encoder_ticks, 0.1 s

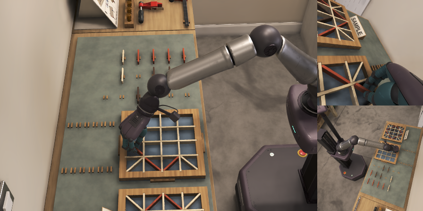R joints -6 48 6 61 24 38 -48, 732 188 50, 7 1 -100, 74 67 6, 1, tips 15 40 125, 24 55 126, 7 56 125, -10 43 56, -22 42 51. Torso joints 570. Base. Camera 658 1020 1254, -1 -64 -77, -100 3 -2
1974,2589,2116,2740,2324,2486,1498,1,15,40,125,24,55,126,7,56,125,-10,43,56,-22,42,51,570,0,0,2048

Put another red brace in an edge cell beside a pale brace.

1983,2599,2122,2726,2331,2506,1500,1,18,59,117,22,46,122,6,48,121,-10,44,56,-22,41,51,570,0,0,2048
